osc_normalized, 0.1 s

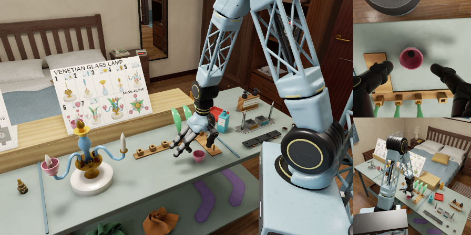R 415 -233 935, 2 1 -100, 79 62 2, 71, tips 0 -48 176, 30 124 157, 0 46 178, -30 121 160. Base. Camera 283 652 1651, 22 -81 -54, -96 -27 1

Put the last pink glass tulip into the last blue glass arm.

[-0.001, 0.003, -0.051, 0.000, 0.000, 0.000, 0.06, 0.000, 0.000, 0.000, 0.000, 0.000, 0.000, 0.000, 0.000, 0.000, 0.000, 0.000, 0.000, 0.000, 0.000, 0.000]
